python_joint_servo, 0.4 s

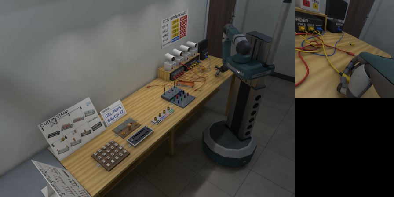R joints 106 77 123 -64 36, -23 -402 -4, 28 -30 -91, -70 -72 2, 2, tips 18 34 106, 19 57 108, 6 44 65. Torso joints 778. Base. Camera 1322 1300 1243, -25 -77 -59, -94 35 -6
arm.servo_j([1.852, 1.335, 2.138, -1.109, 0.627])
arm.gripper.move(0.002)
arm.move_thumb(0.018, 0.034, 0.106)
arm.move_index(0.019, 0.057, 0.108)
arm.move_middle(0.006, 0.044, 0.065)
torso.move(0.778)
base.move(0.000, 0.000, 0.000)

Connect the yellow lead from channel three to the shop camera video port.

arm.servo_j([1.831, 1.272, 2.133, -0.977, 0.153])
arm.gripper.move(0.000)
arm.move_thumb(0.017, 0.035, 0.105)
arm.move_index(0.019, 0.055, 0.106)
arm.move_middle(0.006, 0.044, 0.066)
